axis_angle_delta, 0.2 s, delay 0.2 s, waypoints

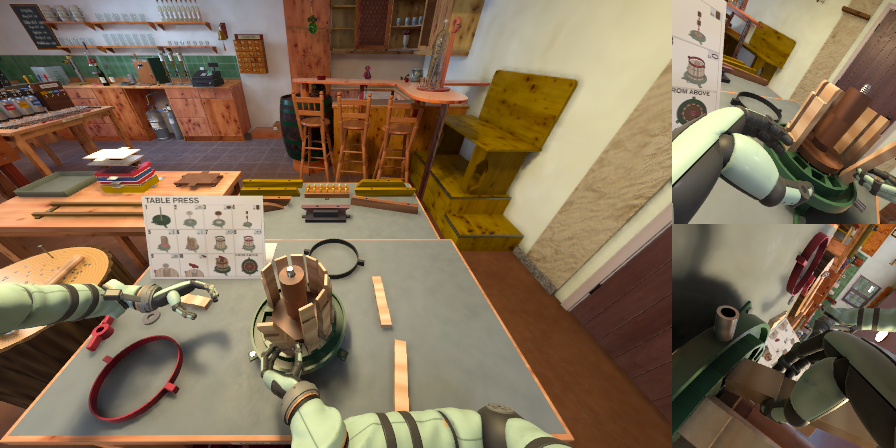R 341 108 115, 95 -4 -31, 2 100 -7, 25, tips 11 19 104, 20 57 105, 6 58 105. L 427 321 142, -48 -85 -22, -87 49 1, 42, tips 13 -12 104, 20 -66 105, 5 -67 106. Base. Head 0 32. Camera 122 2 631, 79 0 -62, 0 -100 0

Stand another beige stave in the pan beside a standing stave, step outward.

right position: 1.0 -0.8 -0.8; rotation: 0.51 0.86 0.04 10.0; gripper: 1.0; thumb: 0.5 2.1 -0.6; index: -0.2 -1.0 -0.3; middle: -0.1 -0.9 -0.3
left position: 0.0 -0.1 0.0; rotation: 0.96 0.24 -0.12 0.1; gripper: 4.3; thumb: 0.0 -0.1 0.0; index: 0.0 0.1 0.0; middle: 0.1 0.1 -0.1
head: -0.2 0.0
